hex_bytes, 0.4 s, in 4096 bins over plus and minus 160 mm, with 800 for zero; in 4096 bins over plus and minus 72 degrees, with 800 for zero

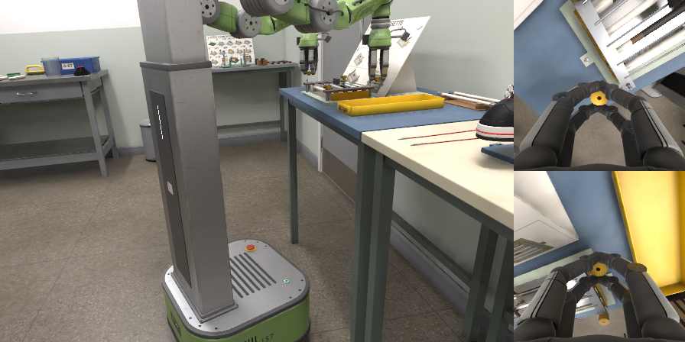R 395 148 1241, 1 100 1, -18 1 -98, 0, tips 19 -4 145, 18 3 145, -18 2 145, -18 -5 146. L 207 146 1541, 0 100 0, -41 0 -91, 0, tips 19 4 147, 18 -3 147, -18 -5 146, -18 2 145. Base. Camera 1055, -2 35 94, 100 6 0

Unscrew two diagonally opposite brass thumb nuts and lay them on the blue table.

8518B48CF7F87FCCF2FFF80080080080080080080080080080080F7F77D071B8CD7FF808CEDFFF8007DB7E88008267DE8008277DD8007CE7EB800800800
